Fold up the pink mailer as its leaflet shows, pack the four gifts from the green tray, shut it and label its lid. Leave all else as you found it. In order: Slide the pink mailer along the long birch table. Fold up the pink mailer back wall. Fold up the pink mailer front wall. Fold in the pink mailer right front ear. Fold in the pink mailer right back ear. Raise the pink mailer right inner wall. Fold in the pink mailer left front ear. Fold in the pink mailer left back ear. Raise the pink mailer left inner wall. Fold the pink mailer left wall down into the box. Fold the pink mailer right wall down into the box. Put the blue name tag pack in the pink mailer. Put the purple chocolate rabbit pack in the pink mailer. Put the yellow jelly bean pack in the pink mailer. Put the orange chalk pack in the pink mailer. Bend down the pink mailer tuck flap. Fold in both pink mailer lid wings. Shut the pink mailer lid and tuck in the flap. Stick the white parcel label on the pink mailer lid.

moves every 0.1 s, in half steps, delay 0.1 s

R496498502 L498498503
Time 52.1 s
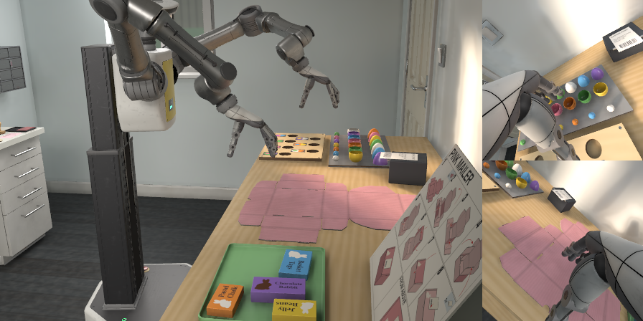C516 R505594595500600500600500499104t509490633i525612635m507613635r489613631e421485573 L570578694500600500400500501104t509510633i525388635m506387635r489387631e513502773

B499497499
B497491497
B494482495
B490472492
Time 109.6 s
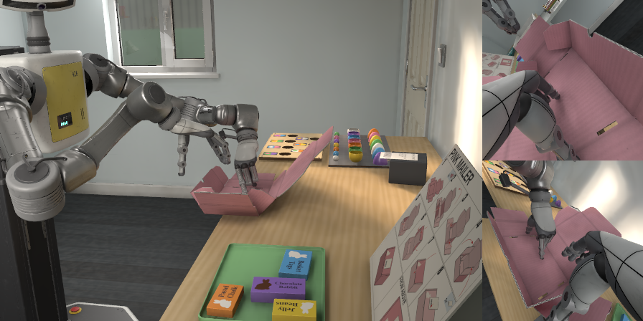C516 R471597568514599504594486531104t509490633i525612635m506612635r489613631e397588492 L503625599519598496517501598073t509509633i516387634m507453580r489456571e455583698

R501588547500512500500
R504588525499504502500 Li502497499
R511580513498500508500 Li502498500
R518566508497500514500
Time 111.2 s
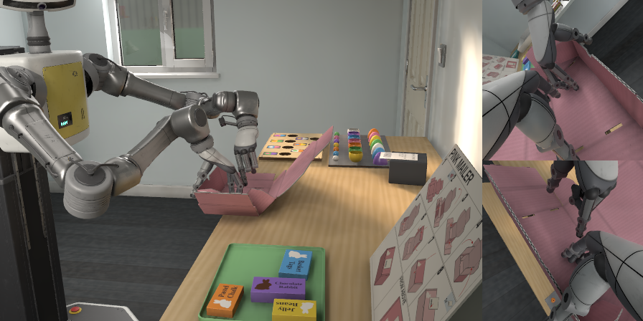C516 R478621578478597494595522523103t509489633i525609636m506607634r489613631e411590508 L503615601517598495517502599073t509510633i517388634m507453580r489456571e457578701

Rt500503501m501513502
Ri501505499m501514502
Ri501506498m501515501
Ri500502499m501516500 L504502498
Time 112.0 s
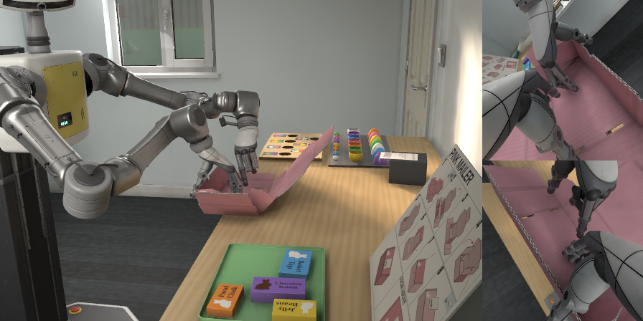C516 R478620578479598494595522523104t509490633i525613634m506608636r489613631e411590508 L503615600517598495517502598073t509510633i516387634m507453580r489456571e457578700

Rm501519498 L501490505t501495501i500503501
Rm501520498 L502472517t502491501i500507501
L501446535497498501500t502489500i500510501
Rm501521498 L495426557492498502500t502490500i500510500
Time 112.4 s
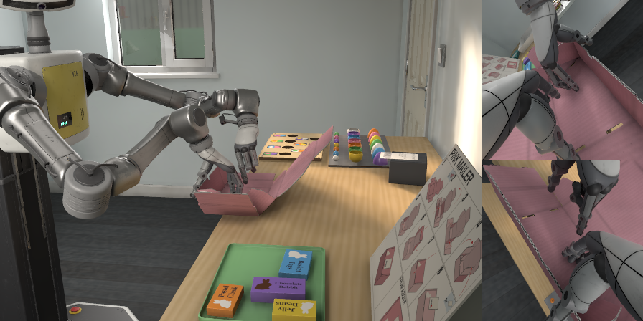C516 R478620577479598494595522523104t509490633i525613635m507608635r489613631e411590508 L503612602517598496517501599066t510505634i516391635m507453580r489456571e457577702

L479438578480494507500t502491499i500509500
Rm500522497 L456472593464488511500t502491495i500510497
L441508600452484516500t503490492i500510494
Rt500501500m500523497 L436524600446482518500t503490490i500510491
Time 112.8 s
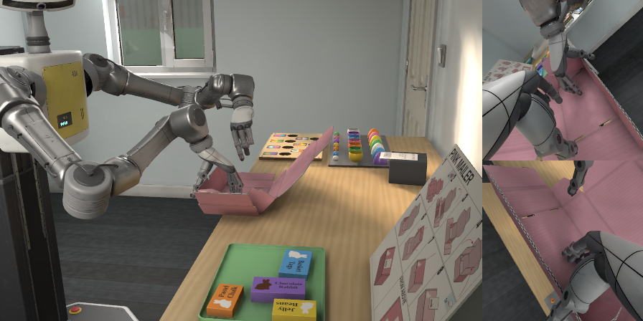C516 R478620578479598494595522523104t509490633i525613635m506608635r489613631e411590508 L497600618514597478510520597042t512489631i517408634m507453580r489456571e444580726

L435530594444482517500t501496495i500505494
Rm501523497 L432534590444482517500t501497497i500504495e346574592
Rm501524497 L443540555453484514500i500503497e370574550
Rt500501500m501524496 L461548496468488512500
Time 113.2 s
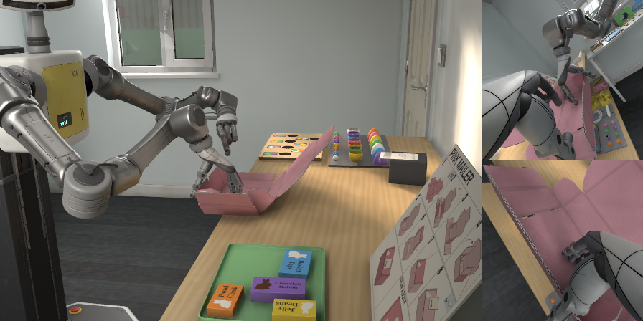C516 R478620578479598494595522523103t509491633i525613635m506609635r489613631e411590508 L483605636510583445495556583031t514482623i517416625m507453580r489456571e416594744

Rt500499500 L482548446483494506500t499500503i500502500
Rm502524496 L502540428494498503500t500492501i501509498m500500498r500500498
Rt500499500 L525522436t500499498i500500499m500500501r500501500
Rm501525496 L545502457m500500501r500500501
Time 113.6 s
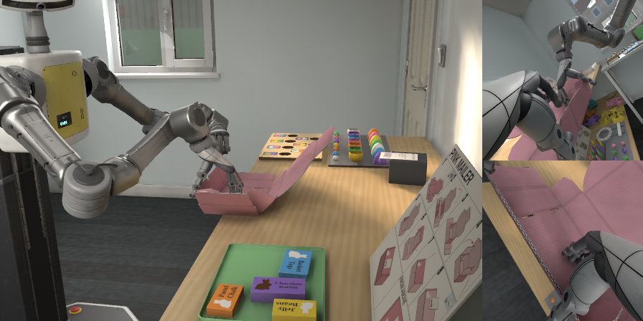C516 R478621578479598494595522523104t509489633i525613635m506609635r489613631e411590508 L480613625509576436490565576024t515478625i517423623m507453579r489456570e416603736

L560492472i499495501r500500501
L562492473
Rm501525495 L555492464
L543492453
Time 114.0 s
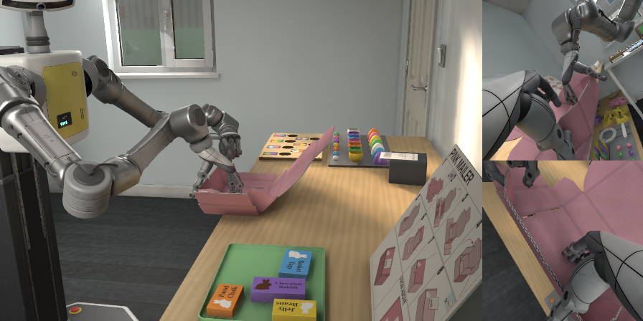C516 R478621578479598494595522523104t509490633i525613635m506609635r489613631e411590508 L491612619509577436490564576029t515481622i516418624m507453580r489457571e426603728

Rm501526495 L527490441
L507490435t500499501
L488492436
L475498439
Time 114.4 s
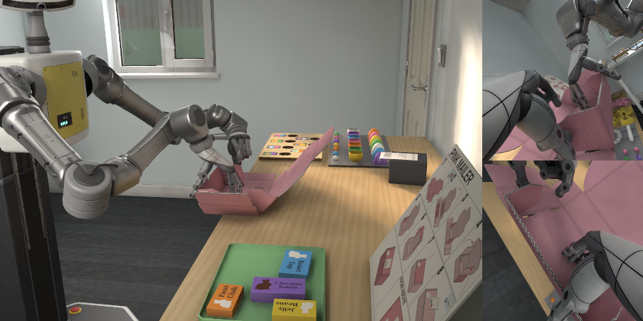C516 R478621578479598494595522523104t509490633i525613635m506609634r489613631e411590508 L495610607509577437490564576030t514482622i516418624m507453580r489457571e432603719

Rm501525496 L466502446
L462504458
Ri499499500 L469504473
L484504488t500498499
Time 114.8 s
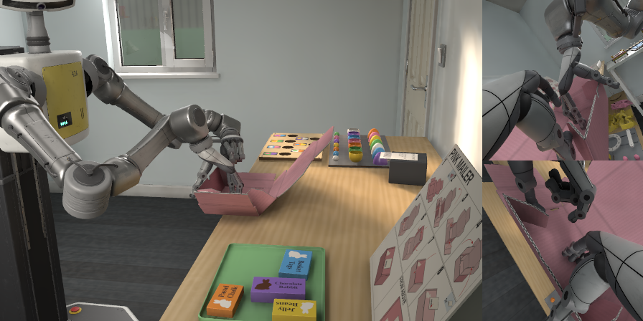C516 R478621577479598494595522523104t509490633i525613635m506610634r489613631e411590508 L490610598509577437490564576029t514481623i516418624m507453580r489457571e431606715

Rm501524497
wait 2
Ri501500500
hold
L509498508
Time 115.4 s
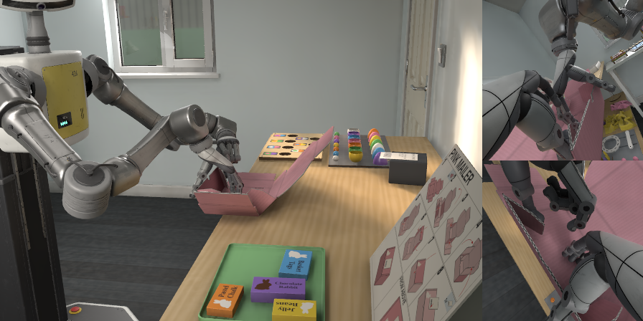C516 R478621577479598494595522523104t509490633i525612635m506610634r489613631e411590508 L487611596509577436490564576028t515480622i516418624m507453580r489457571e431607715

Rm501523497 L527496522
L537494544
L540494567t500501500
L539492589
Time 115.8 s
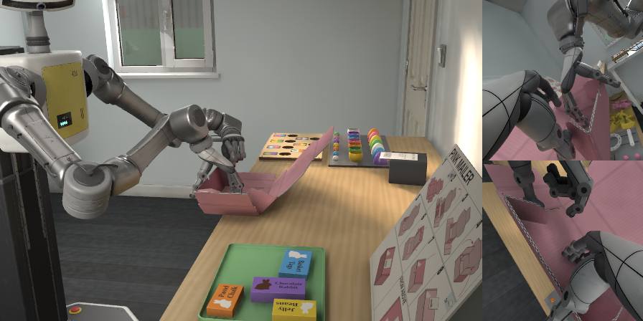C516 R478621577479598494595522523104t509490633i525612635m507610634r489613631e411590508 L493609605509577436490564576028t515480622i516418624m507453580r489457571e431603719

L539490605
L544494601505508491500
Rt500501500m501523498 L552506578511520476500
L560514548517532462500
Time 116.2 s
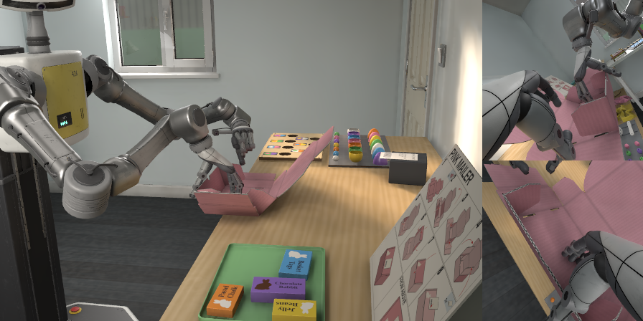C516 R478621578479598494595522522104t509490633i525612635m506610634r489613631e411590508 L502608624512578438499562578028t515480622i516418624m507453580r489457571e431598727

Rm502522498 L564520525522540450500
L566526510523542444500
Rt500499500 L566532501522542441500
Rm501523497 L569538489517540438500
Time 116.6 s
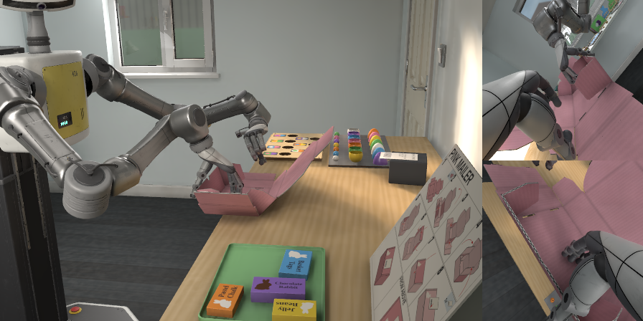C516 R478621577479598494595522523104t509490633i525612635m507609635r489613631e411590508 L514613628523579444537546580028t515480622i516418624m507453580r489457571e439594720

L571544469510536434500
Rm501523497 L559544453503528442500
Rt500502500 L538532446501518457500
Rt500502501 L514514448501512478500
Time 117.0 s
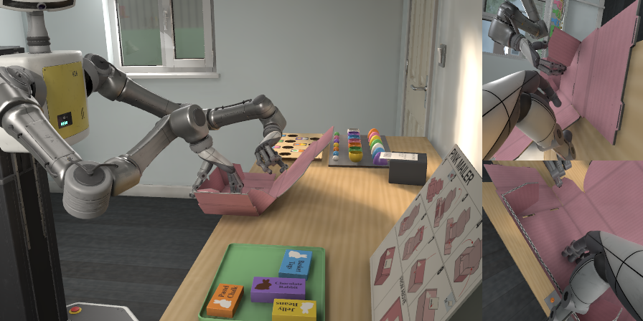C516 R478621578479598494595522523104t509489633i525612635m507609635r489613631e411590508 L528621620542568440570518569028t515480622i516418624m507453580r489457571e449591703

Rm501524497 L490498453502508492500
Rt500501500 L472482468501510503500
L459470491500514512500
L451466504502520517500e509480512
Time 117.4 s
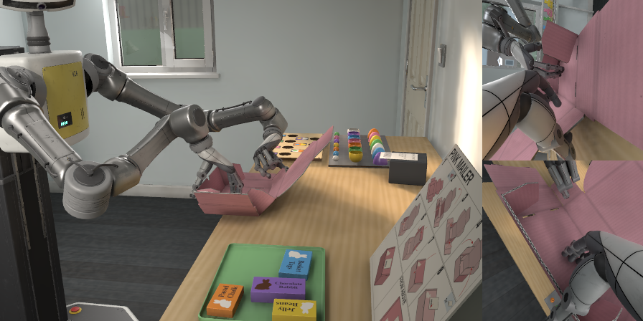C516 R478621577479598494595522523104t509491633i525612635m507609635r489613631e411590508 L523618614537568437576517563029t514481622i516418624m507453580r489457571e450591700

L449468501501522519500e511478509
Rt500499500 L451470486503518515500t500499500e507486499
Rm501524496 L456474468501510510500e504496493
L469478450
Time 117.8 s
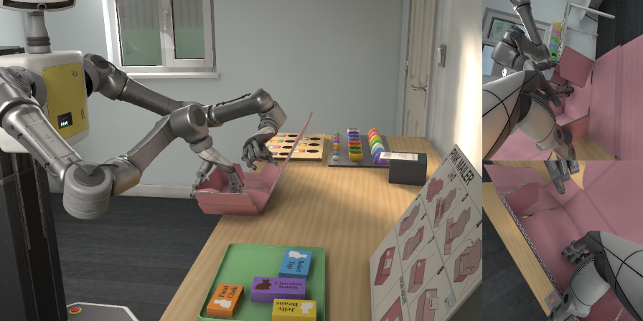C516 R478621578479598494595522523104t509490633i525612635m506609635r489613631e411590508 L513613612523572435580524555030t514481622i516418624m507453580r489457571e452588702

L482486439499502502500t500498500
L496494434
L505506434
Rt500501500 L514516439
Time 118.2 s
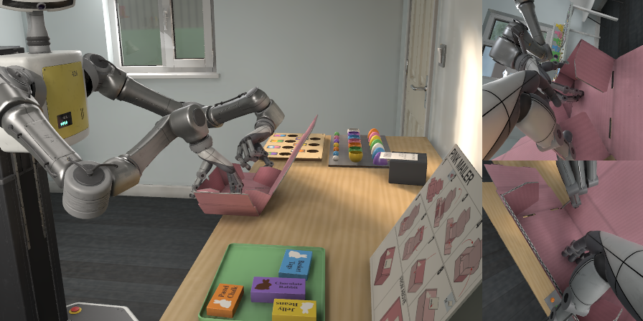C516 R478621577479598494595522523104t509489633i525612635m506610634r489613631e411590508 L510610600521572434581525553029t515481622i516418624m507453580r489457571e453588696

L518520448
L512514475
L498496512
L487484550
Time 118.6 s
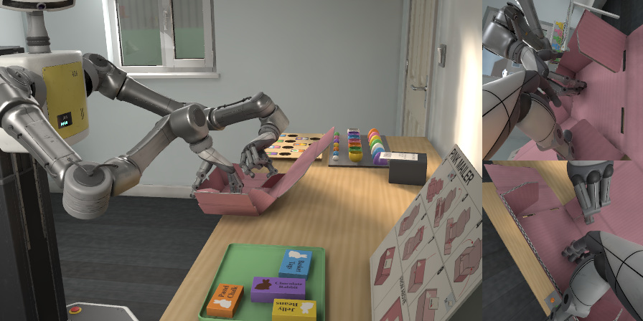C516 R478621577479598494595522523104t509490633i525612635m507609634r489613631e411590508 L512613592521572434581525553028t515480622i516418624m507453580r489457571e455587686

Rt500501500 L489482576
L498486593
L508488608t500501500e489488572
Rt500499500m501523497 L506492614500496509500
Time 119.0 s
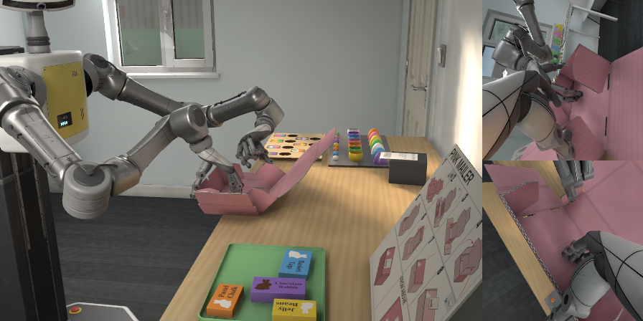C516 R478621577479598494595522523104t509491633i525612635m507610634r489613631e411590508 L510609608522572434581524554028t515480622i516418624m507453580r489457571e452588698

L498500612496484523500
L483514598491472536500
L471524583488464549500
L461530572486458557500
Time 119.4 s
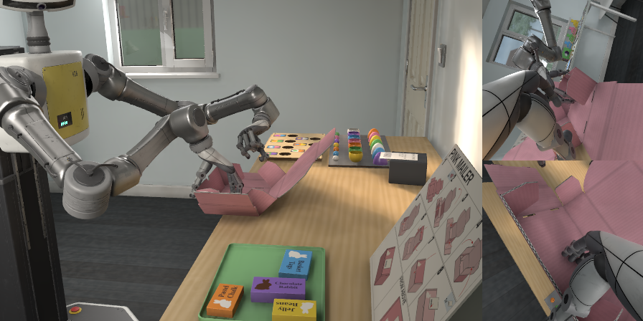C516 R478621577479598494595522523104t509490632i525612635m506610634r489613631e411590508 L508610629518573434567540563028t515480622i516418624m507453580r489457571e445590715

L459532568484454560500
L459532571484454560500e407534578
L461530568486456557500e410522573
Rt500501500 L468526556488462549500e422516559
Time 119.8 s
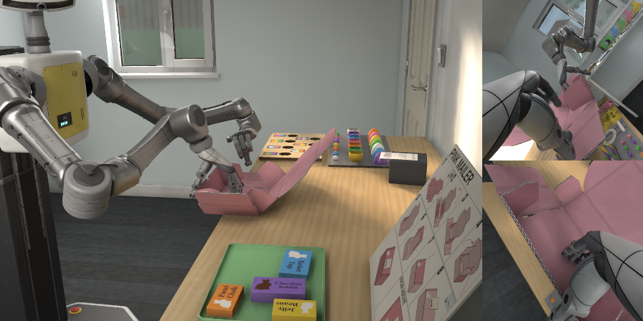C516 R478621578479598494595522523104t509489632i525612635m506610634r489613631e411590508 L498616645509571431517568572028t515480622i516418624m507453580r489457571e424599734

L475520539491472536500e440512540
Rt500501500 L486514524494484522500e464506523
hold
Rt500500501m501522497
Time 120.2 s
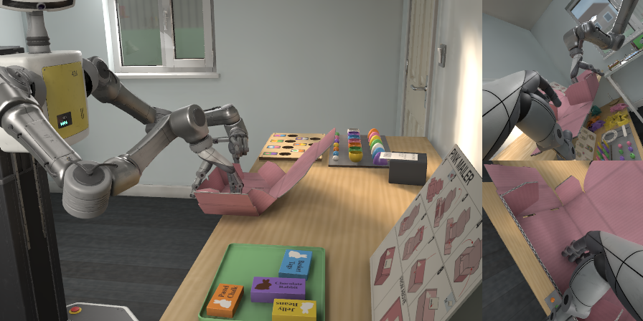C516 R478621578479598494595522523104t509490633i525612635m506610634r489613631e411590508 L494619651506569428494572569028t515480622i516418624m507453580r489457571e415600740

L502500497500500500500
hold
Rm501522498
hold
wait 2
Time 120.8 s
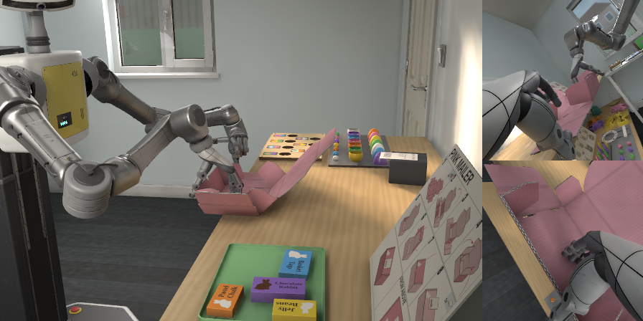C516 R478621578479598494595522523104t509488632i525612635m506610634r489613631e411590508 L494619651506569428494572569028t515480622i516418624m507453580r489457571e415600740

Rt500503501
hold
Rt501504501
hold
hold
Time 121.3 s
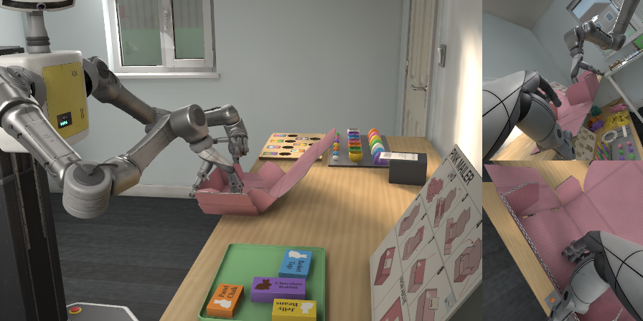C516 R478621578479598494595522523103t509491633i525612635m506609635r489613631e411590508 L494619651506569428494572569028t515480622i516418624m507453580r489457571e415600740

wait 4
Rt500501500m502523497
hold
hold
Rt500502500
hold
hold
Rt500501500
Rt500498500
Rt499497500
Rt499497500
Rt500498500
Rm501524497
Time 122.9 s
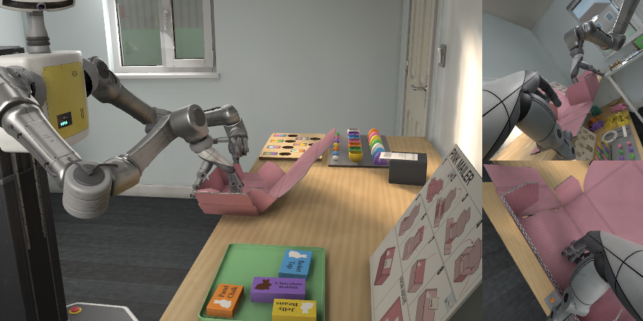C516 R478621578479598494595522522104t509488632i525612635m507609634r489613631e411590508 L494619651506569428494572569028t515480622i516418624m507453580r489457571e415600740

hold
Rt500502501
Lt499503504i500495505m500500507r500500502
Rt500503501 Lt497512510i503484511m499494526r499501519
Lt495523511i506476510m498467547r498486545
Rt501504501 Lt495525506i507479505m497442544r498451555
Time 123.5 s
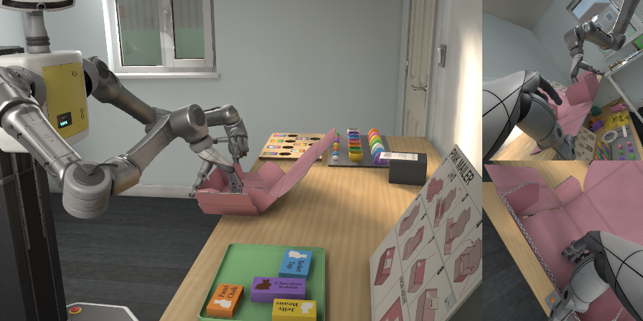C516 R478621578479598494595522523104t509488633i525612635m506610635r489613631e411590508 L494619651506569428494572569055t511493633i519400635m505445611r489457595e415600740

Li506491501r498433537
Rt500503501 Li503496500m503472505r501447512
Rm502524496 Lm502486500r502480499
Lr502492498
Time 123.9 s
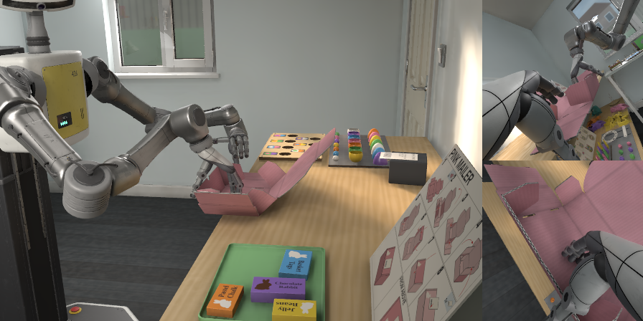C516 R478621578479598494595522523104t509490633i525612635m506610635r489613631e411590508 L494619651506569428494572569103t509510633i525389635m506393635r488391632e415600740

Li500499500
L500508500t501496501i500504501m501504500r500501500
Rt500502500m501524496 L497528498t501493501i500508501m500508500r500508500
L494546490t502490500i500510500m500511500r500511500
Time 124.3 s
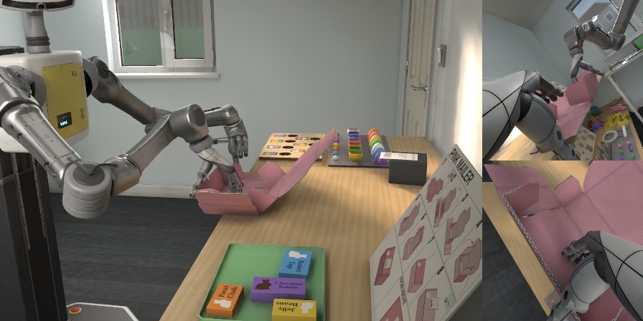C516 R478621577479598494595522522104t509490633i525612635m507610635r489613631e411590508 L494620651506569428494572569099t509507634i525392636m506391636r489390631e415600740

Rt500501500 L500550475t502490500m500511500r500511500
L505540459500502500500t501496500i500502498m500505500r500504500
Rt500498500 L504522452t500497500m500504500r500504500
L501498454t500497500i500503500
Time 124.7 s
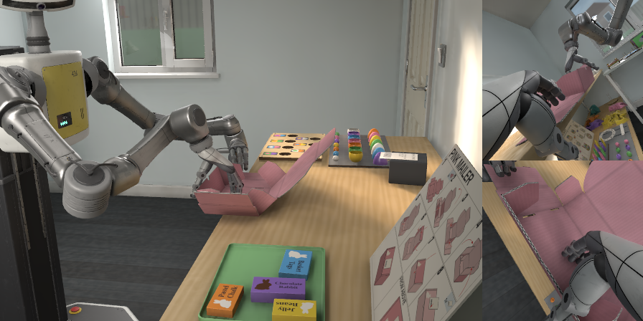C516 R478621578479598494595522522103t509491633i525612635m506609634r489613631e411590508 L494629645506569428495572569080t511497634i525400636m506402636r489401631e415605735

L501464473t500494500i500502500e512484507
L504436489t500501500i500499500e516470521
L506418494t500501500i500501500e516464525
L501416487t500501500i500502500e518464522
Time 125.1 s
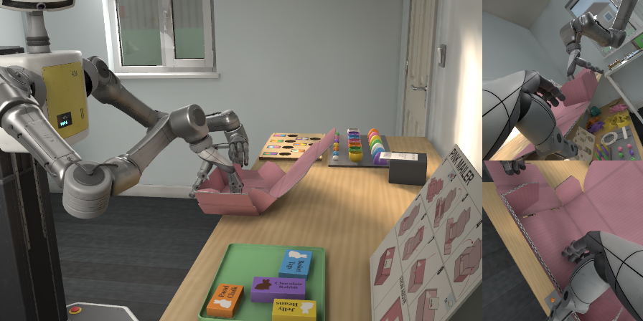C516 R478621578479598494595522523104t509488633i525612635m506610634r489613631e411590508 L495620641506569428495572569076t511495634i525401636m506404636r489403631e418603735

L497414477
Rt500503501 L493418468
L492424458t500498500
L490428448
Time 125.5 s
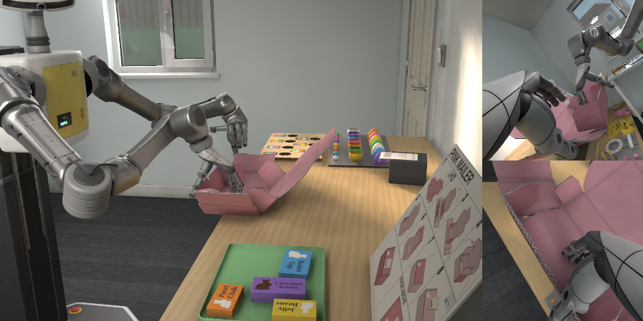C516 R478621578479598494595522522104t509489633i525612635m506610634r489613631e411590508 L493601634506570428495572569076t511496634i524403636m506404636r489403631e423594739

L488436440
Rm502524496 L486444432e535470490
L484456424t500497500
Rt500503501 L482468423
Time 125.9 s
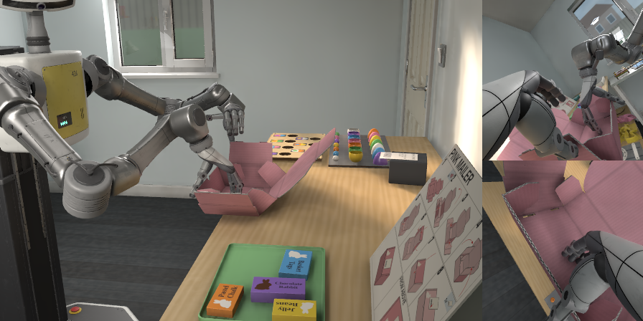C516 R478621578479598494595522522104t509490633i525612635m507610634r489613631e411590508 L491590621506570428495572569076t511496634i524403636m506404636r489403631e431588736

L485478429
L488486445
L495494469t500497500
hold
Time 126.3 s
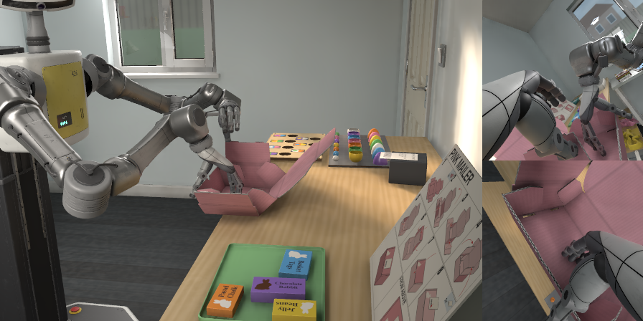C516 R478621577479598494595522522104t509490633i525612635m507610634r489613631e411590508 L488586610506569428495572569075t511495634i524403636m506404636r489403631e436587732

hold
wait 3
L504502498t500499500
Rm501523496
hold
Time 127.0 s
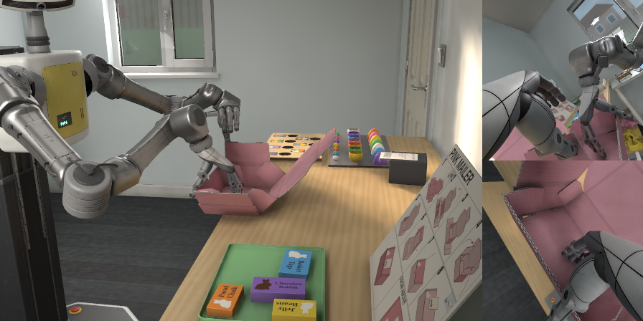C516 R478621577479598494595522522104t509490633i525612635m507610634r489613631e411590508 L488586610506569428495572569074t511494634i524403636m506404636r489403631e436587732

Rm501523497
hold
Rt500501500 L504502505t500502500i500498500m500497500r500498500
L507508525t499506500i500494500m500494500r500494500
L514516547t498511500i500491500m500491500r500491500
Rm501523497 L521530572t498514499i500490500m500490500r500490500
